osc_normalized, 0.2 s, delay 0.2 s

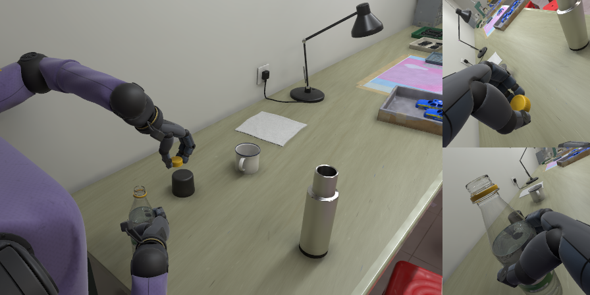R 436 -16 128, 1 92 -38, 100 -1 -1, 47, tips 17 7 106, 26 69 108, 7 69 108. L 538 -44 272, -1 0 -100, -100 3 1, 22, tips 17 -20 106, 26 -58 106, 7 -58 106. Camera 38 -637 766, 64 57 -51, 67 -74 0

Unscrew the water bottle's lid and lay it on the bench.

[-0.056, 0.203, -0.008, 0.005, -0.003, 0.054, 0.22, 0.000, 0.000, 0.000, 0.000, 0.000, 0.000, 0.000, 0.000, 0.000, 0.148, 0.057, -0.282, -0.006, -0.003, -0.239, 0.82, 0.000, 0.000, 0.000, 0.000, 0.000, 0.000, 0.000, 0.000, 0.000]
